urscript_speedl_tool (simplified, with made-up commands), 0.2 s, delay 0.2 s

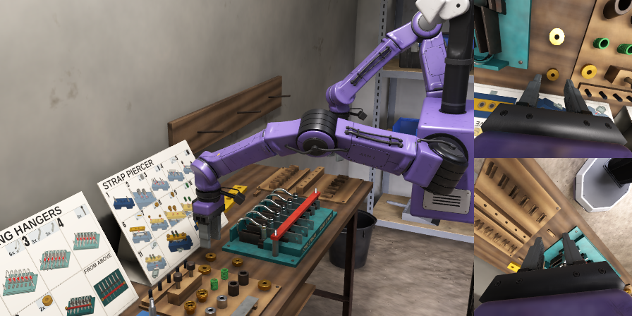R 321 585 1736, -3 100 5, 48 6 -87, 38. L -85 700 1361, 1 100 0, -45 0 -89, 46. Base. Camera 759, -1 32 95, 100 2 0

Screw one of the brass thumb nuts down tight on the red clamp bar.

right: speedl(in_tool([0.000, 0.000, 0.000, 0.00, 0.00, 0.00]), a=5)
right: rq_move(152)
left: speedl(in_tool([-0.008, -0.001, 0.102, 0.00, 0.00, 0.00]), a=5)
left: rq_move(129)
set_base([0.000, 0.000, 0.00])
